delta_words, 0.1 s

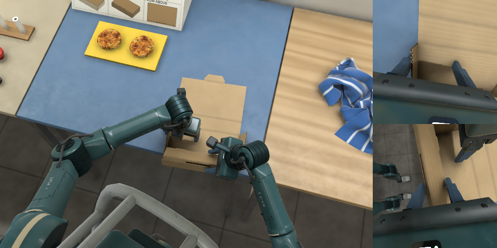R 40 1136 381, -49 85 20, 19 -13 97, 47. L -49 1168 481, 0 100 6, 96 2 -27, 84. Base. Camera 1184, -3 91 40, 100 3 0

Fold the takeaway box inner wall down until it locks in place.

R right 1 down 16 tipnear 8 tipright 2 close 8 L left 2 down 13 near 3 tipleft 2 open 1 B500500500
